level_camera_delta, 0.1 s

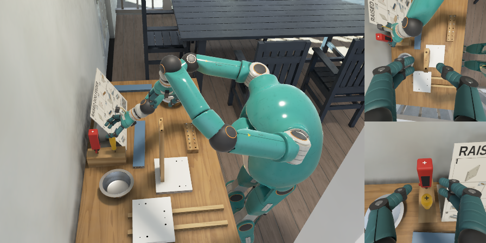R -313 1057 1052, -81 58 -10, -13 -1 99, 55, tips 0 -36 145, 12 35 146, -12 36 146. L -49 804 960, -13 95 28, 99 11 10, 44, tips 0 31 145, 12 -30 147, -12 -30 147. Base. Camera 1283, 2 68 73, 100 -4 0

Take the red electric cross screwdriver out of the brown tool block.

R491507499t500500500i500500500m500500500 L500500500500500500501t500500500i500500500m500500500 B500500500
